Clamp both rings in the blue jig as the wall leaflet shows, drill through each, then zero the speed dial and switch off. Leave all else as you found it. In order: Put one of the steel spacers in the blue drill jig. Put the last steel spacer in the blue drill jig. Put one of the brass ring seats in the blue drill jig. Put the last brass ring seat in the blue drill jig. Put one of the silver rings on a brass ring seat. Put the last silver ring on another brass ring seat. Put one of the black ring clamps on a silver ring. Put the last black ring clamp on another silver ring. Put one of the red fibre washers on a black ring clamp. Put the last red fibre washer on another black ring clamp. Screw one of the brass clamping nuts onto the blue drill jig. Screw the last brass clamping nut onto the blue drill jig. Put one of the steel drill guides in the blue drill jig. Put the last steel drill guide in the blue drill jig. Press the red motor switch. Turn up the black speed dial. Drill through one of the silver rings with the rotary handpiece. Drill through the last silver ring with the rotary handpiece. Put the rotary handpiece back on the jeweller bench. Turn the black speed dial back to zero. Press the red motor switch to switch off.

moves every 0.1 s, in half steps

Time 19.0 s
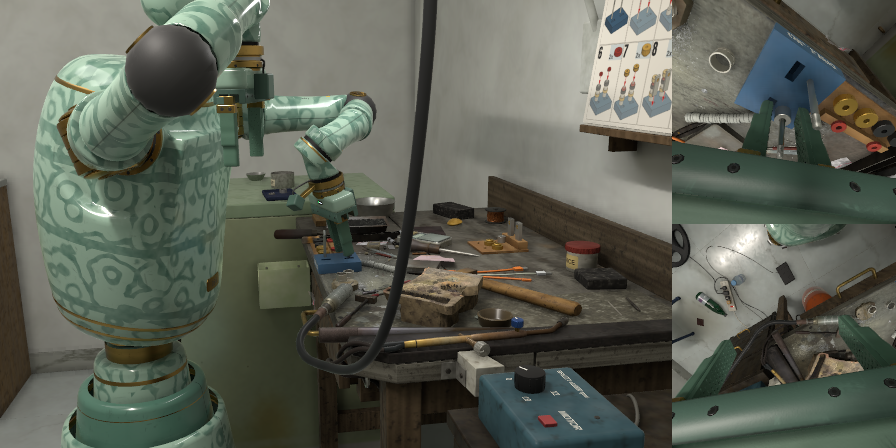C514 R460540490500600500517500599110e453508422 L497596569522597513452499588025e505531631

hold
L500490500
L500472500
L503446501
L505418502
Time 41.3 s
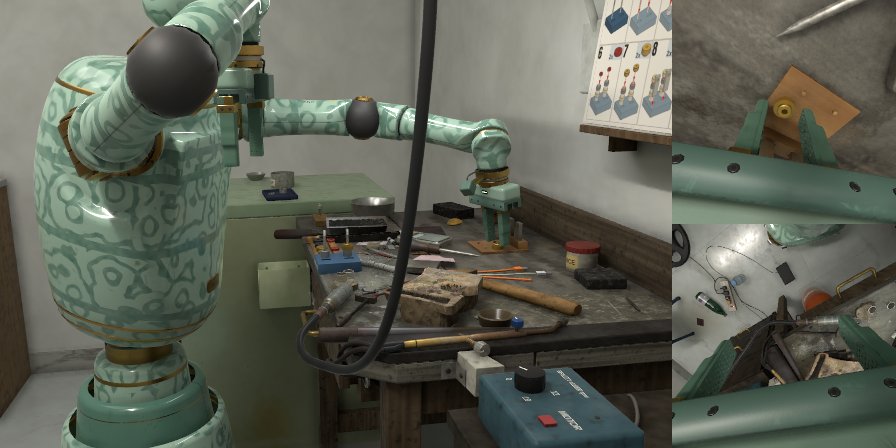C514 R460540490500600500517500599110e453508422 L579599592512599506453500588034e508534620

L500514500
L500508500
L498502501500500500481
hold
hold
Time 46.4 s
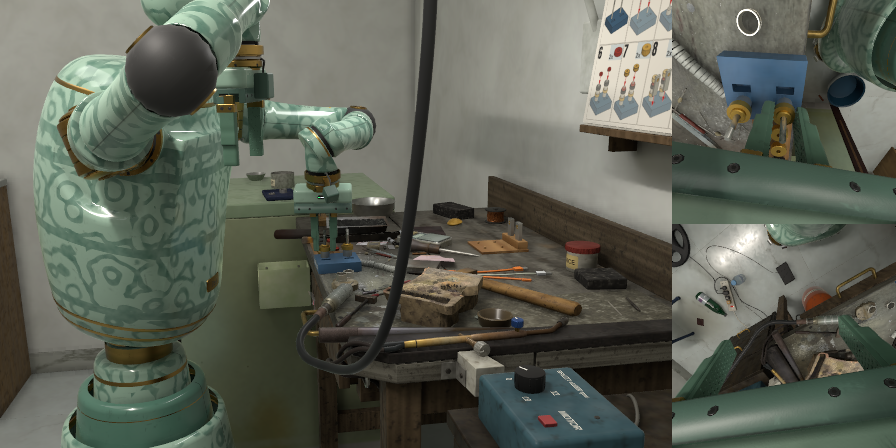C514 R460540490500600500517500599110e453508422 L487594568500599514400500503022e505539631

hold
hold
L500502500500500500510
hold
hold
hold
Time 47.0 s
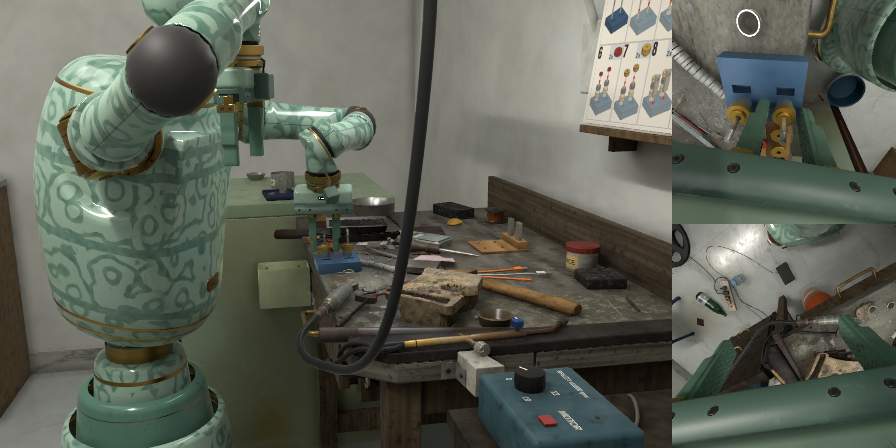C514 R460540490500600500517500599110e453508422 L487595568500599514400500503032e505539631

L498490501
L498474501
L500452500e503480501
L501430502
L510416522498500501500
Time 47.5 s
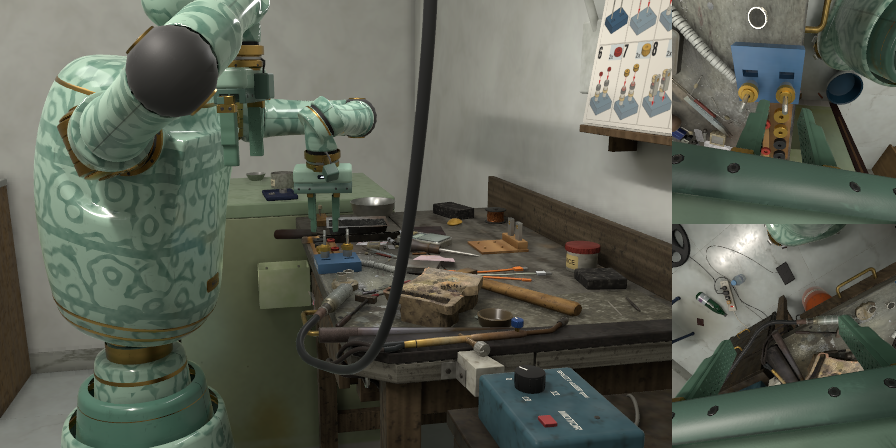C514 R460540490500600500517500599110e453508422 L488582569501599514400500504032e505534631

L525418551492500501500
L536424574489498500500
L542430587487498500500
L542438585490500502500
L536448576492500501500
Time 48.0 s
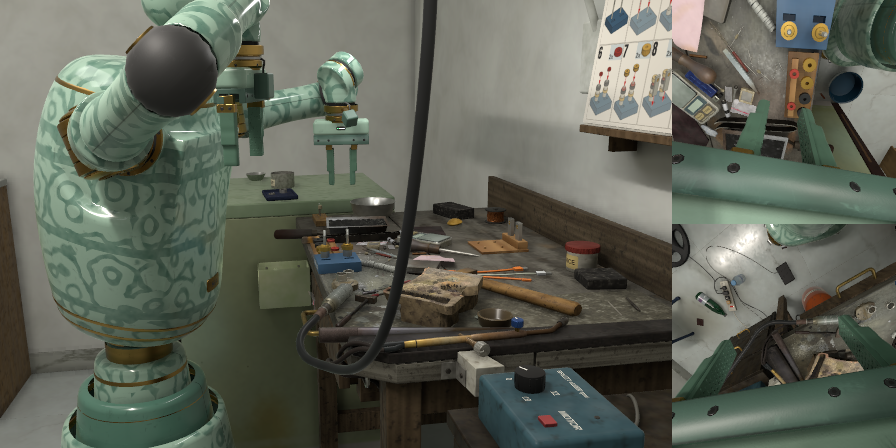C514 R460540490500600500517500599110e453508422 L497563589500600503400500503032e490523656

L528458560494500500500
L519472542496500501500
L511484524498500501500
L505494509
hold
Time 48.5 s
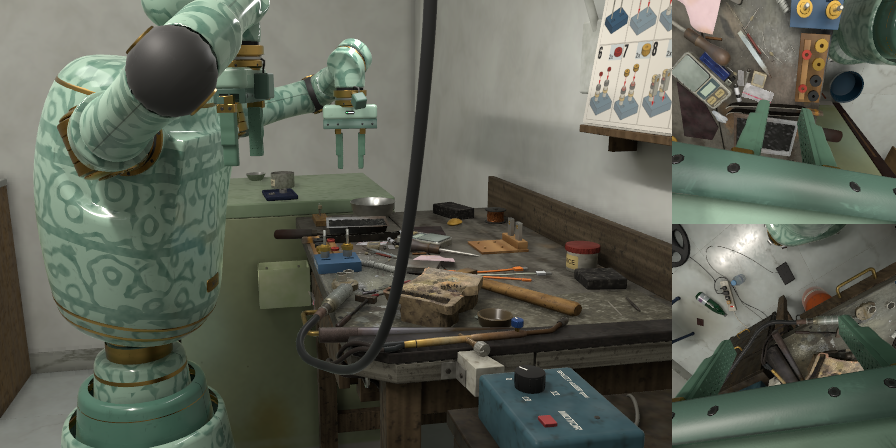C514 R460540490500600500517500599110e453508422 L501558597500600500400500503032e481521665

hold
B500500501
B498499511
B495496528
B492494542
L496498501 B491494547
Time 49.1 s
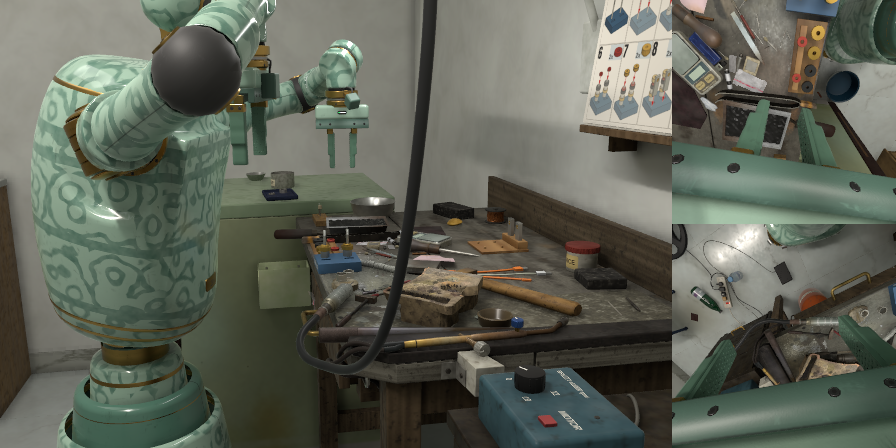C514 R462540494500600500509500600110e460508426 L495558604500600500400500495032e469521669

B493494541
B495496527
hold
hold
hold
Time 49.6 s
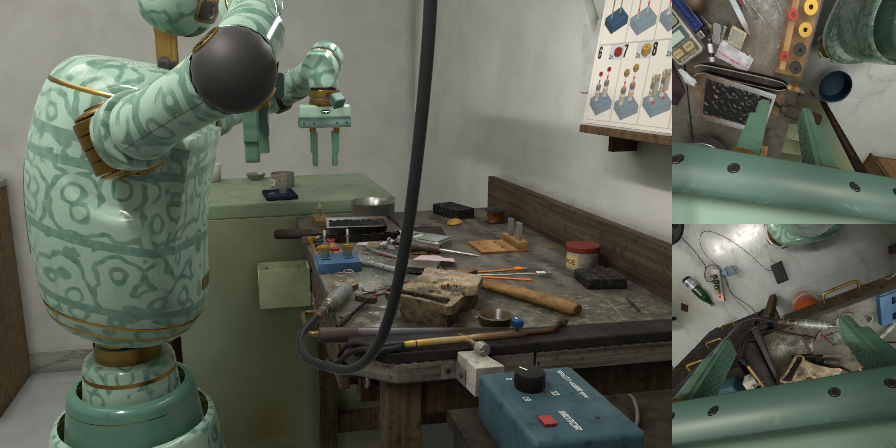C514 R464540498500600500501500600110e468508431 L487558611500600500401500487032e456521674

R506508511500506500460
R515518524500514500460
R528532543500524500460
R538544558500534500460
R544552569499540498500
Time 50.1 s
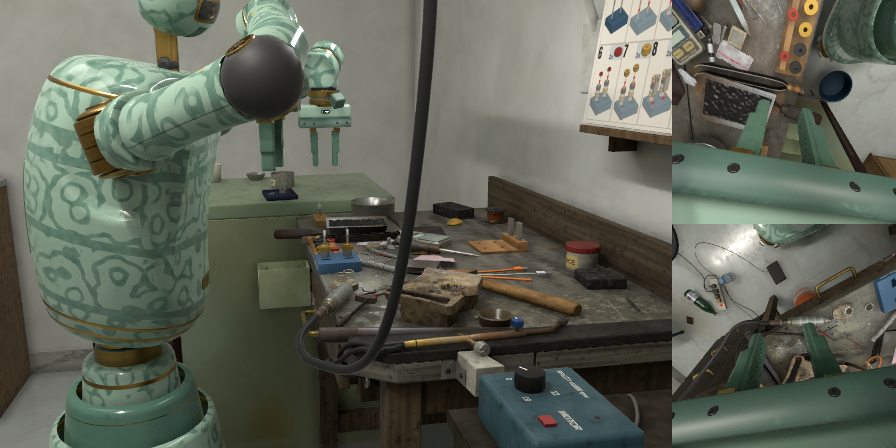C514 R469546507499600500518501598029e476511438 L487558611500600500401500487032e457521674

R548556574501544497500
R550558578501546497500
R551558577501546497500
R551558577501546497500
R551558575501546497500
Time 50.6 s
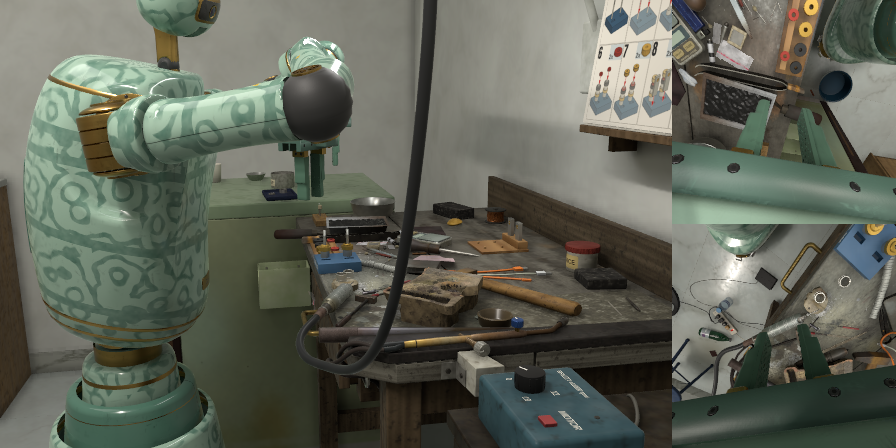C514 R483562528499600499558501582030e489520458 L487558611500600500401500487032e457521674

R551558575501546497500
R551558575501546497500e523548568
R547558570502544495500e516550567
R540562562502542495500
R526572542501526497500
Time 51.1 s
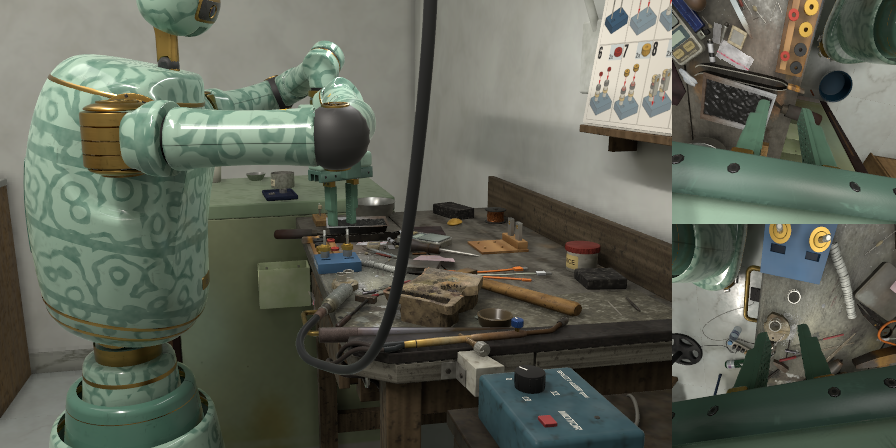C514 R496578548500600499586501550030e495532477 L487558611500600500401500487032e457521674

R515582522
R507568508
R503544501
R498522501
R498506501
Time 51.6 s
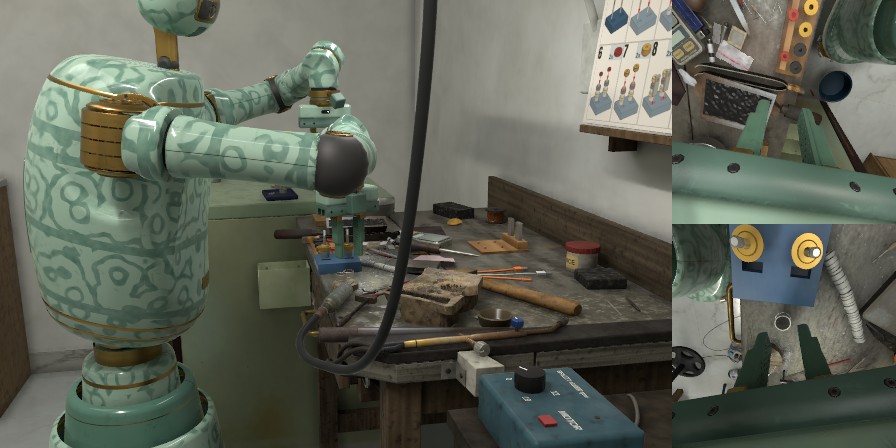C514 R498593551500600500588501547030e494541480 L487558611500600500401500487032e456521674

hold
hold
hold
R498516501503500501500 L486500509
R496532501503500503500 L472498523
R496532501503500501500e494532496 L453498541
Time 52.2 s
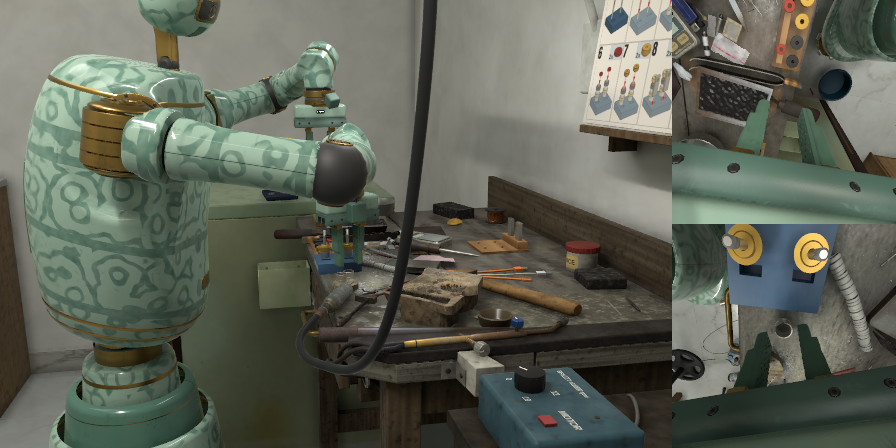C514 R498598551498600501588501547030e494544479 L484558614500600500401500487032e453521676

R498526501 L438498552
R498522501 L433498556
R497520499 L436498553
R499512498 L452500539
L471498525
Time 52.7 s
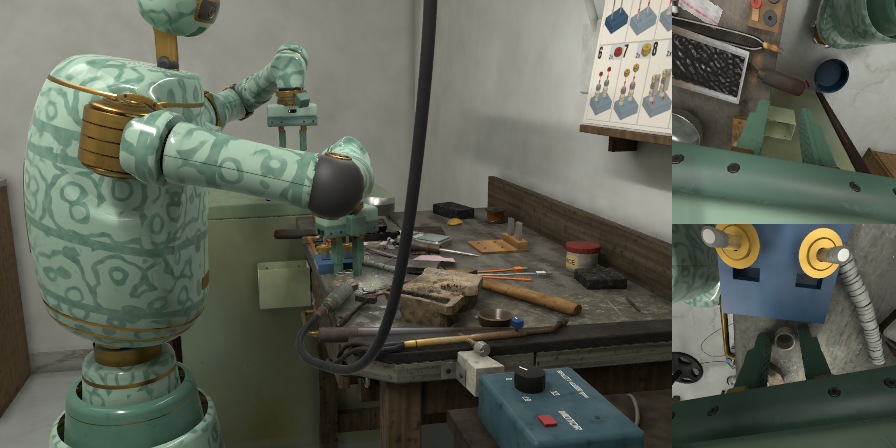C514 R498603551499600502588500547030e493548479 L468558627501600500401501487032e430525684

L486498514
hold
R498498501
R498498501500500500482
hold
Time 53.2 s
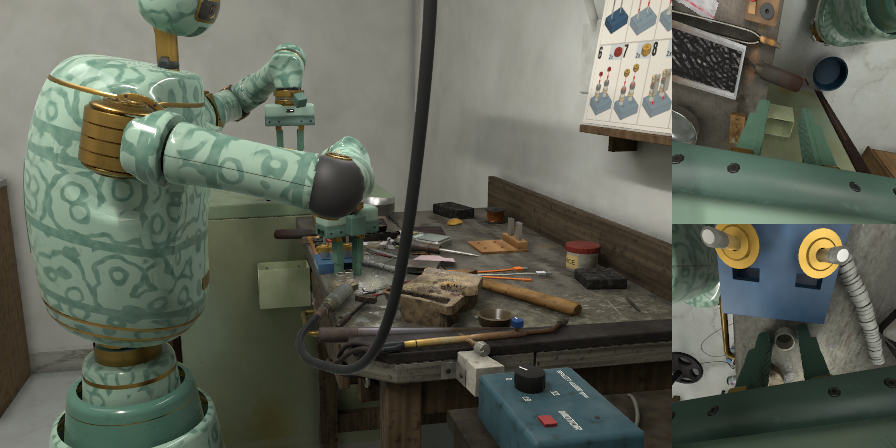C514 R498603551499600502588500547020e493548479 L467558628500600500401500487032e427526684

hold
hold
R500496500
R500484500
R500468500
R500448500
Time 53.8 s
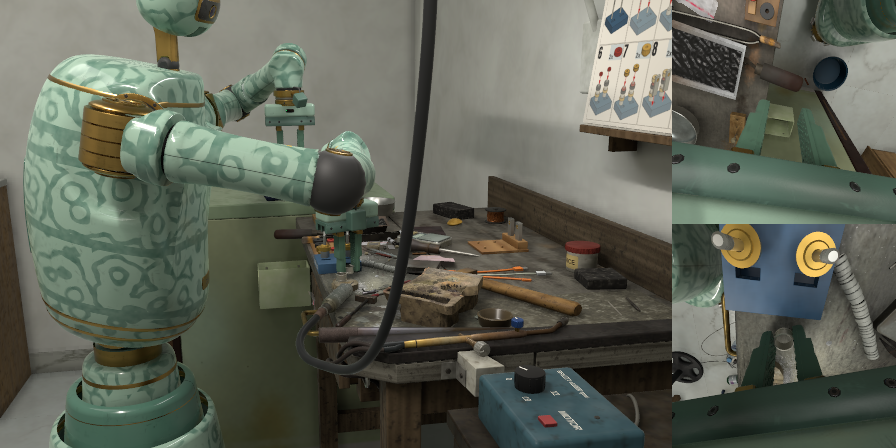C514 R498599551499600502588500547020e493546479 L467558628500600500401500487032e427526684

R499428503
R500412517500496500500
R501408538498490501500
R503440567497482499500e504456571
R505480583497478497500e498482584
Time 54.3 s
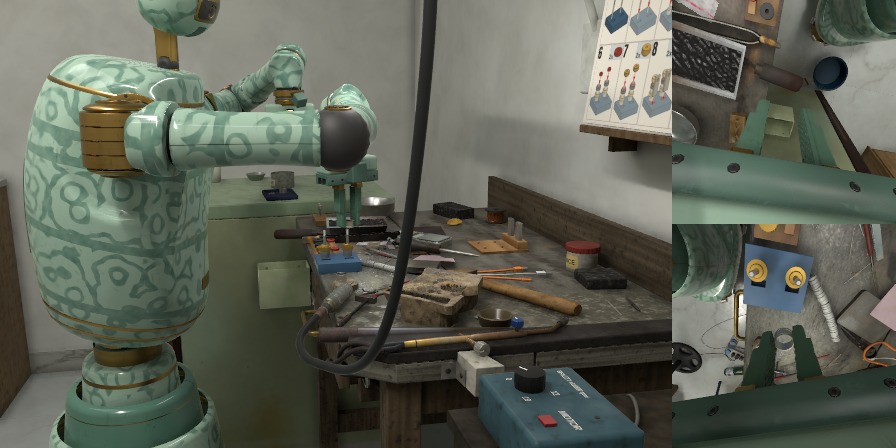C514 R498579560499600501584501554020e495532488 L467558628500600500401500487032e427526684

R505502566499482496500
R502506540501488497500
R500504517502494499500
hold
hold
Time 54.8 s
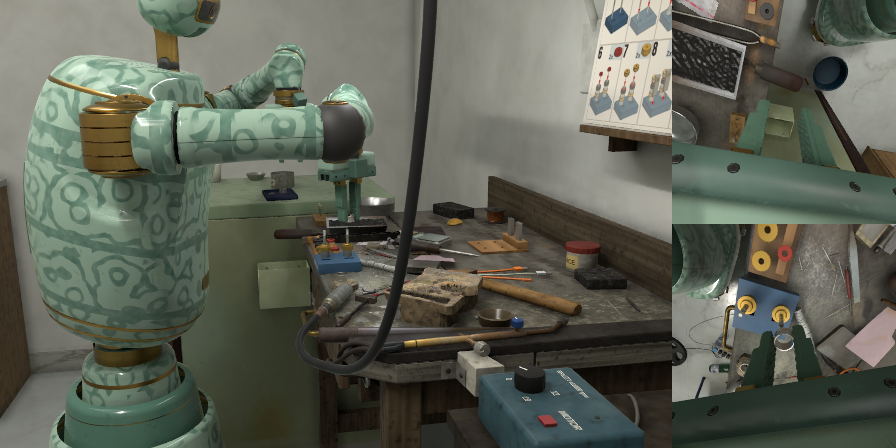C514 R499580570500600500579500562020e494531499 L467558628500600500401500487032e428526684

R500500500
hold
hold
R496506501
R494510502
R494512502
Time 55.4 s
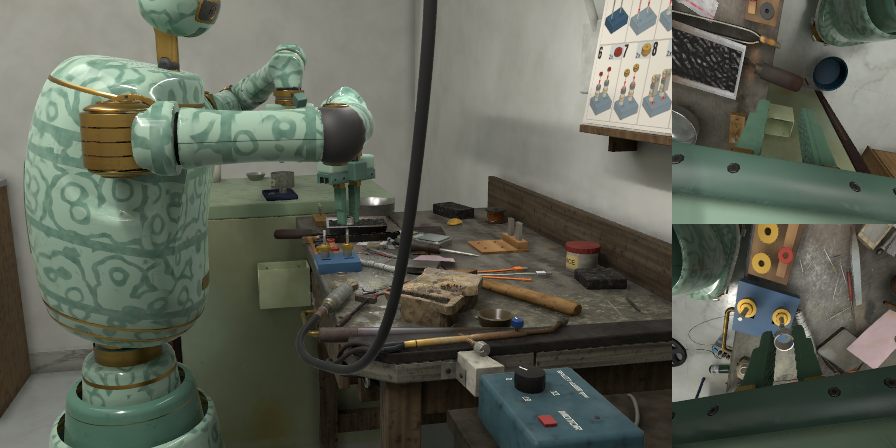C514 R498582570500600500579500562020e494532499 L467558628500600500401500487032e427526684

R494512502503500501500
R496516499
R497522499
R498528501
R498528501
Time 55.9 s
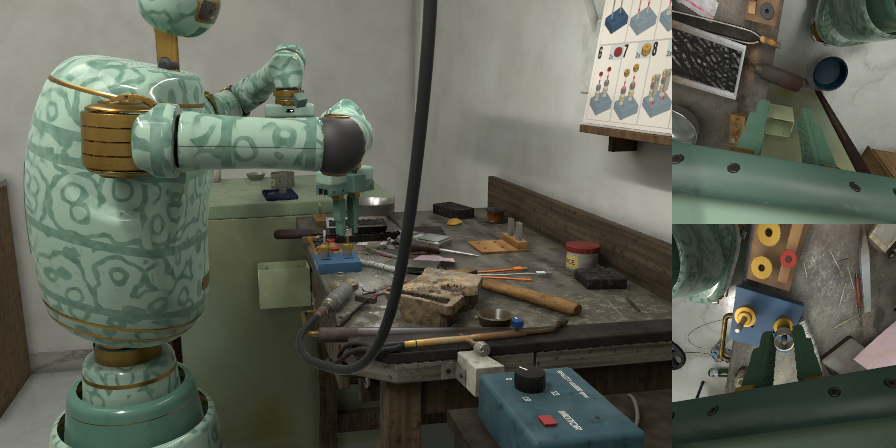C514 R497588571499600501579500562020e494536499 L467558628500600500401500487032e427526684

R498524501
R499518498
R499512498
R498508501
R498506501
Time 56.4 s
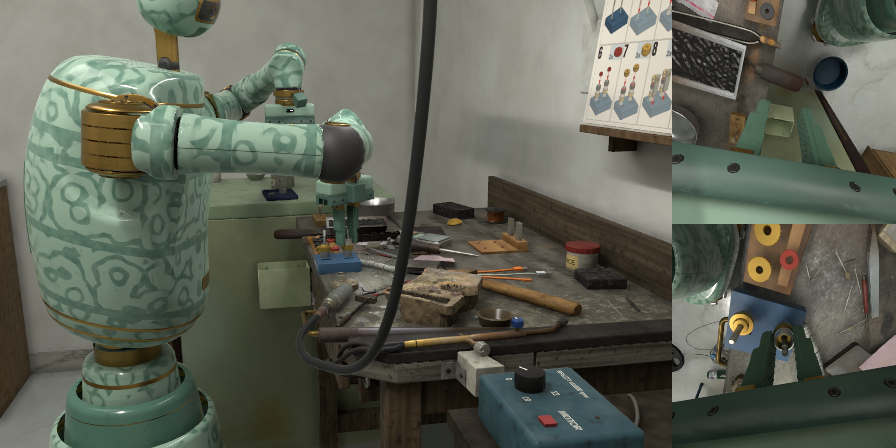C514 R497592571499600501579500562020e494539498 L467558628500600500401500487032e427526684

R500504500
R499502498
hold
hold
R500500500
hold
L500498500
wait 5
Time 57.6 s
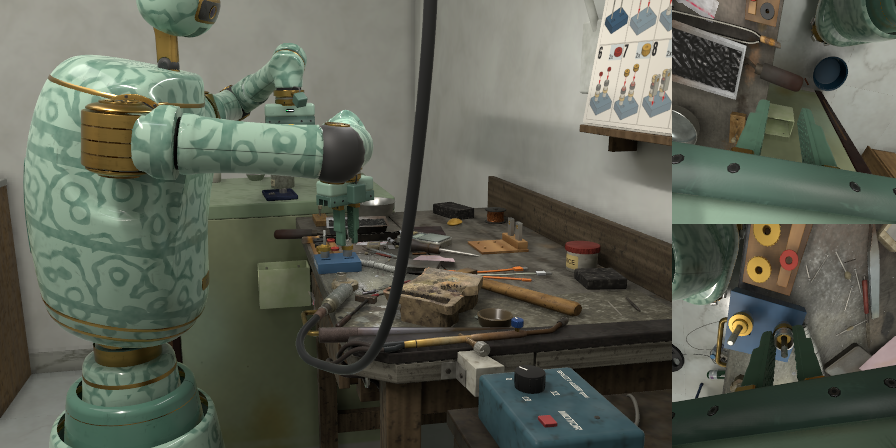C514 R497592571499600501579500562020e494539499 L467558628500600500401500487032e428526684

R500500500500500500510
R500500500500500500508
hold
hold
R497494499
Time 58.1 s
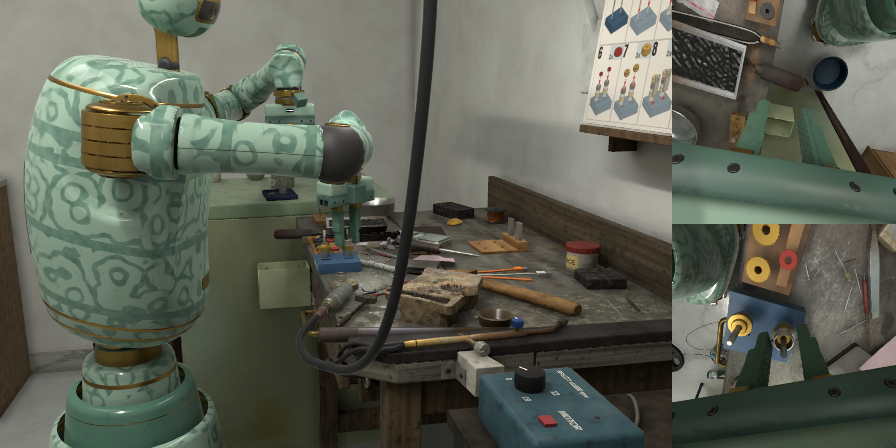C514 R497592571499600501579500562028e494539499 L467558628500600500401500487032e428526684

R497482499
R499464496
R498440488500498500500
R497430469500492500500
R492452433498480501500
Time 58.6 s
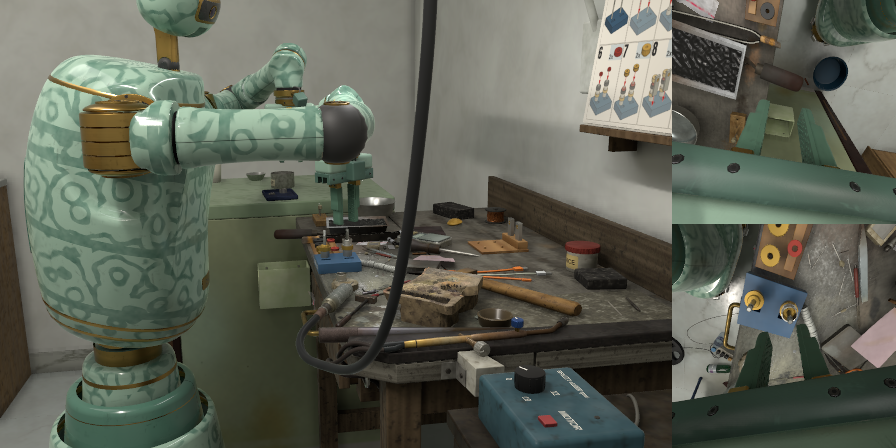C514 R497579565500600501575499566028e495531495 L467558628500600500401500487032e428526684

R489482400498468501500e503486403
R488498385498462501500e496496391
R490510391498464501500e488500391
R491536418498474501500e486516422
R492558450498486501500e489532453
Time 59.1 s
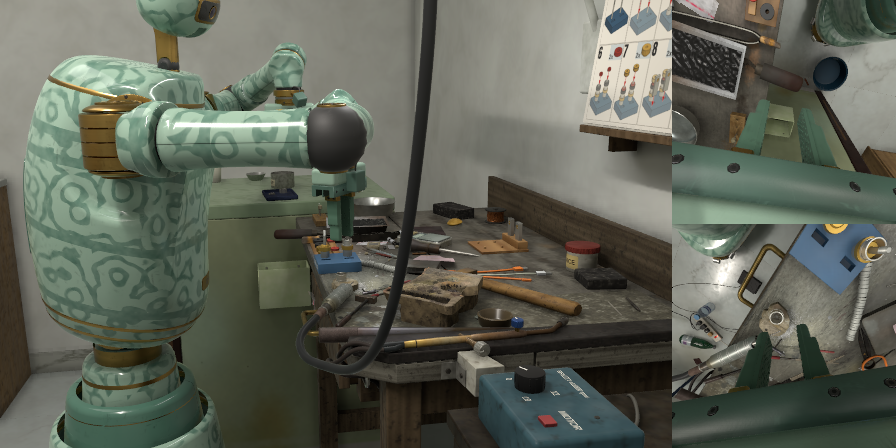C514 R495584540500600501554499584028e493530469 L467557628500600500401500487032e427526684

R496556478e493532481
R497540492498498501500e497524497
R499518498
hold
R500500500
hold
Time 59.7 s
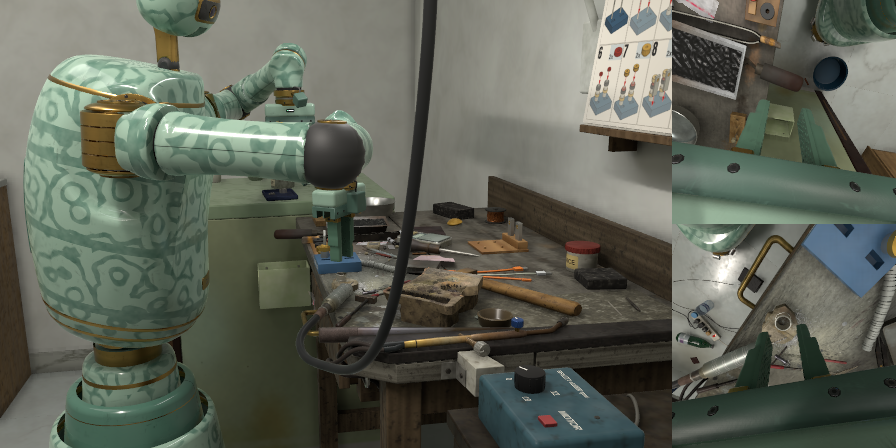C514 R495591538500600500553500585028e493536466 L467558628500600500401500487032e427526684

R498504501
R496518501501500502500
R496532501503500503500
R496532501
R497526499
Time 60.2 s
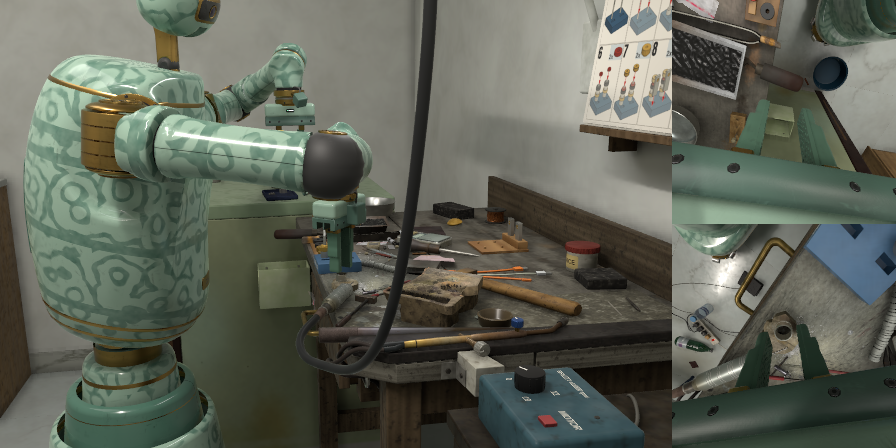C514 R494596538499600502553499585028e492539466 L467558628500600500401500487032e427526684

R497522499
R500518500
R500510500
R498502501500500500484
hold
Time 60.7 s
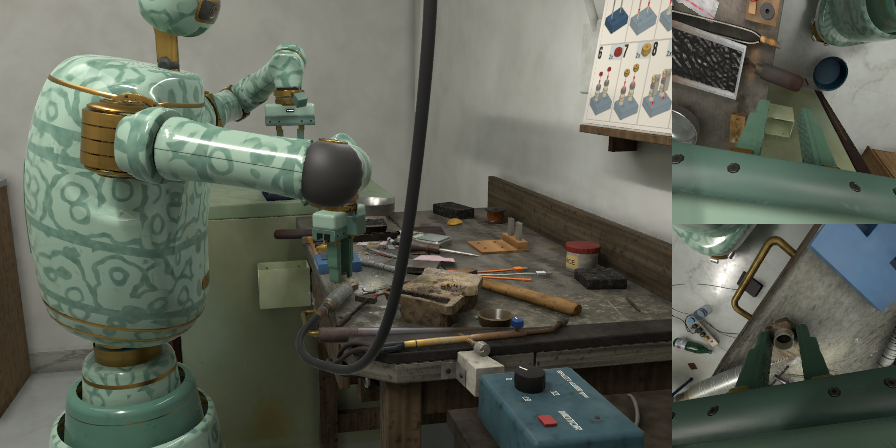C514 R494600538499600502553499585023e492542466 L467558628500600500401500487032e427526684

hold
hold
R500496500
R500482500
R500464500
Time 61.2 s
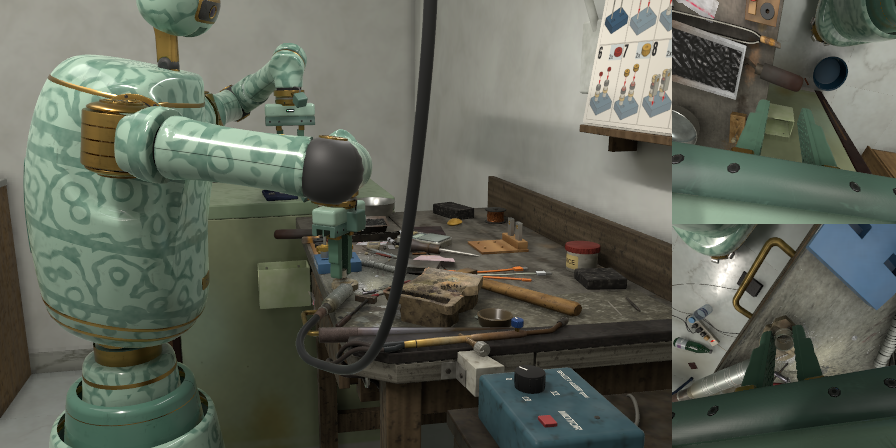C514 R494598538499600502553499585020e492541466 L467558628500600500401500487032e427526684

R500440500
R498422507
R491418533498490501500
R483428564498478501500e516456567
R477458594499470498500e514474597
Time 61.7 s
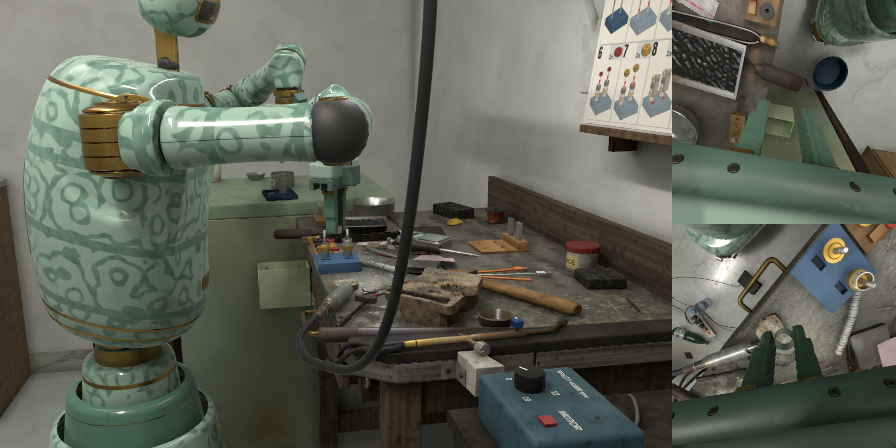C514 R491579548499600501543500590020e494528474 L467558628500600500401500487032e428526684

R473488608499464498500e508486610
R475500596499466498500e501490596
R481506575501472497500e496496576
R487516547501484497500e496508548
R495522521
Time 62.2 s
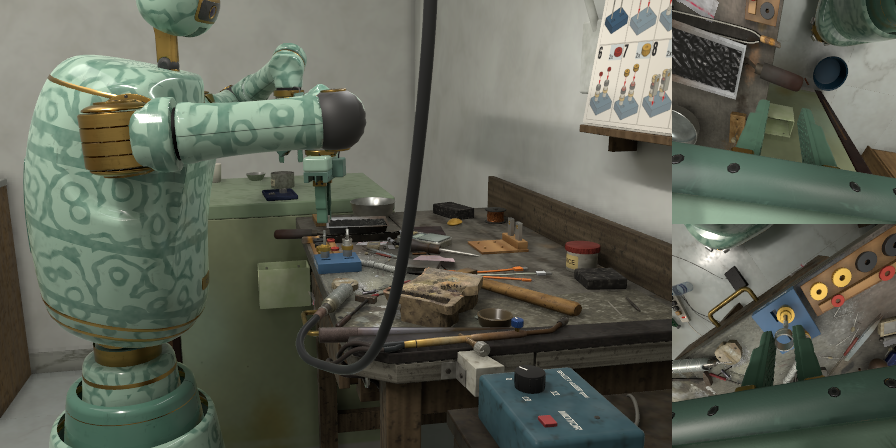C514 R486580568500600500520500598020e494526497 L467558628500600500401500487032e428526684

R498516507
hold
hold
hold
R497504499503500501500
R497510499
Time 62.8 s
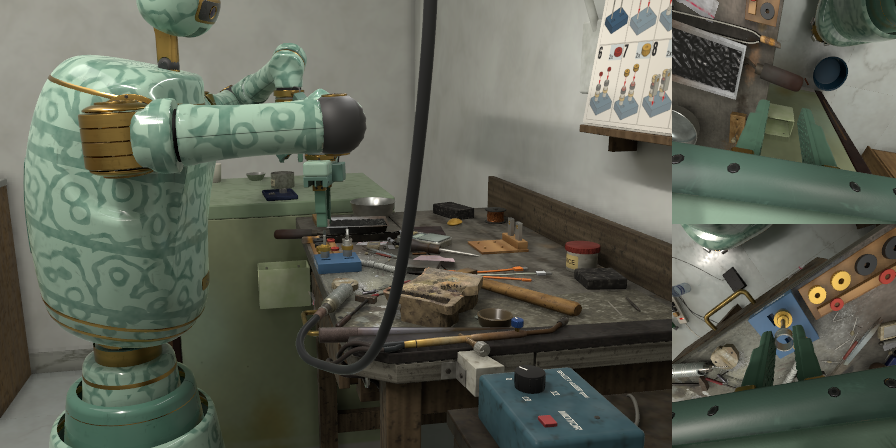C514 R486582569500600501521499598020e494528497 L467558628500600500401500487032e428526684

R497518499503500501500
R497522499501500502500
R497526499
R498528501
R498526501
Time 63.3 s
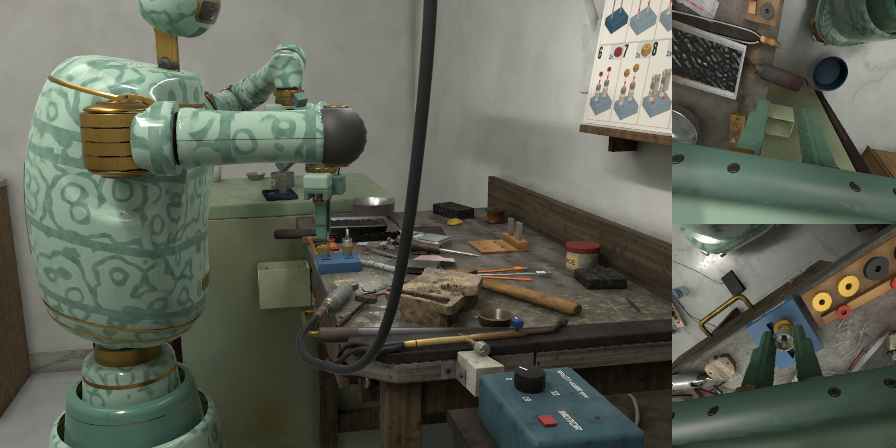C514 R486589569499600501521499598020e494533497 L467558628500600500401500487032e428526684

R497518499
R499512498
R500508500
R500508500
R500510500
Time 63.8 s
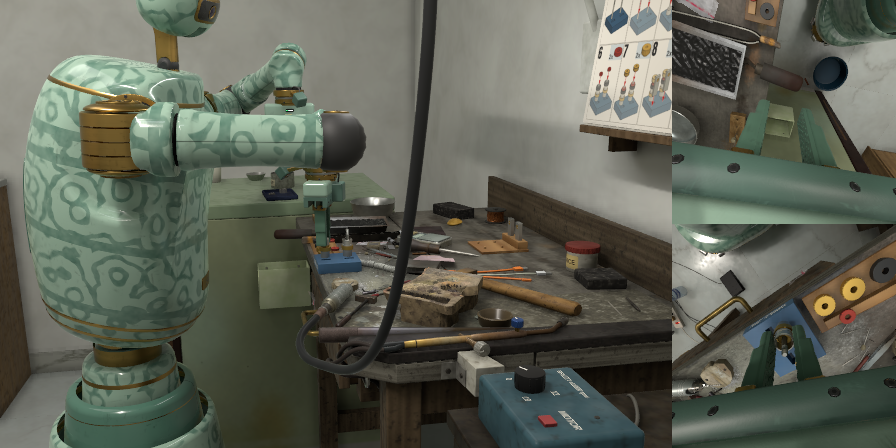C514 R485591569499600501521499598020e494534497 L467557628500600500401500487032e428526684

hold
hold
hold
R500500500
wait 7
R500500500500500500510 L505508492501490502497
